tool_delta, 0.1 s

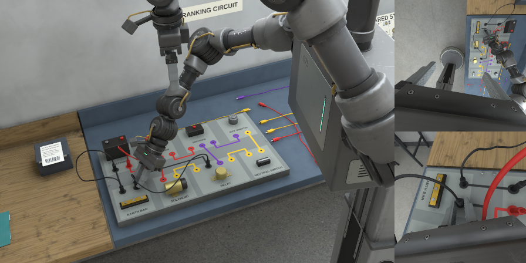R -262 1083 1078, -48 77 -42, -65 1 76, 19. L -87 546 903, 0 100 0, -12 0 99, 110. Base. Camera 1135, -3 63 78, 100 5 0

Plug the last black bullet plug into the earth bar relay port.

R499500498500500500509 L499500500 B500500500
